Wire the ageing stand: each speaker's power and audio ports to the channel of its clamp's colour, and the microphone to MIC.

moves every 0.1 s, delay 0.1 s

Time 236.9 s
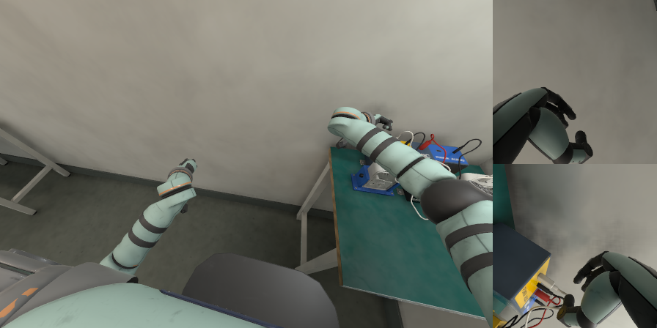C554 R615604354586532461542499591012t515522590i515557592m505537562e594578281 L440625337426550545441486420012t514478590i514443592m505464562e413620246 E514549

R466484487
R470486488
R475488491e487508501
R485493494e492503502
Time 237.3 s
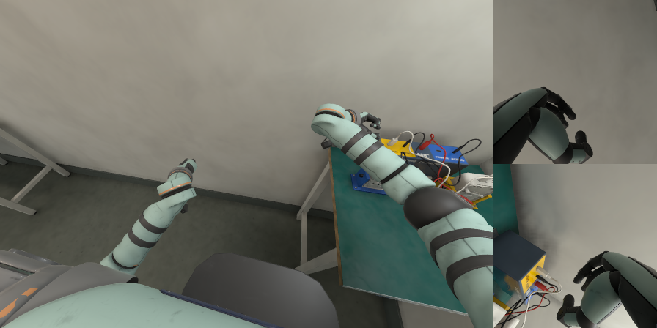C554 R600598349586533461542498591012t515522590i515557592m505537562e589584280 L440625337426550545441487420012t514478590i514443592m505464562e414620246 E514549

R495496497
hold
hold
R500499499
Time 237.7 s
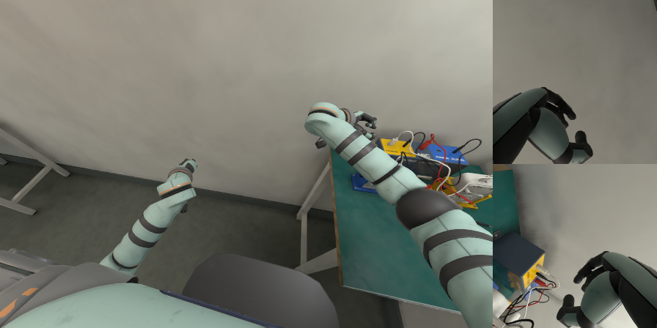C554 R596596347586532461542499591012t515522590i515557592m505537562e587585281 L440625337427550545441487420012t514478590i514443592m505464562e413620246 E514549

hold
R498502497499499501500
R493513493497496504500
R486528486494492510500e501521485
R478542477491487515500e500533475
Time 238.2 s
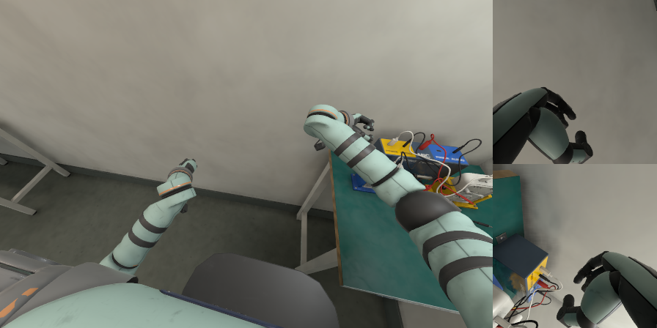C554 R595599346586534462540502592012t515522590i515557592m505537562e587587279 L440625337427551545441487420012t514478590i514443592m505464562e414620246 E514549

R471549468489484519500e499540465
R466549459490482523500e496544455
R465543451492481525500e494545445
R467532446494481525500e491542438
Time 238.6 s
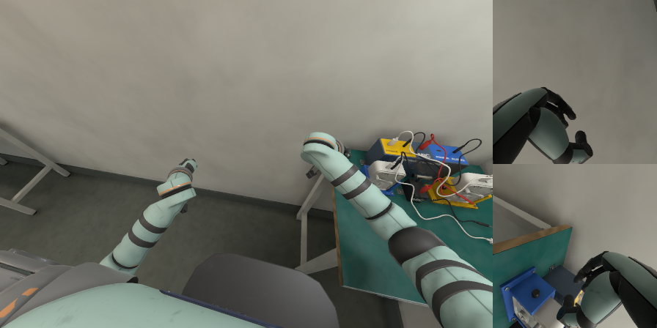C554 R582621334581553476513523596012t515522590i515557592m505537562e586604264 L440625337427551545441486420012t514478590i514443592m505464562e414620246 E514549

R473520444498483523500e488536434
R480507446502486520500e486528434
R487497451504489516500e484519438
R494491458505493511500e485512446
